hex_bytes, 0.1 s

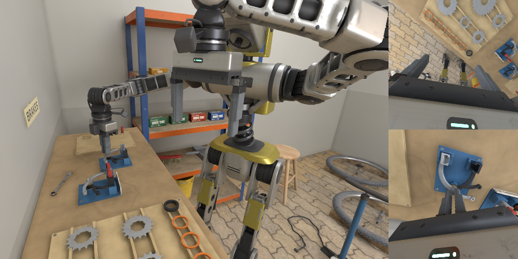R -326 362 731, 0 100 0, 81 -1 -59, 9. L 20 116 367, 0 100 0, -81 0 59, 110. Base. Camera 1283, 1 34 94, 100 -4 0

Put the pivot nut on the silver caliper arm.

8027F58007FE7FDAA4FF3800800800800800800000800800800
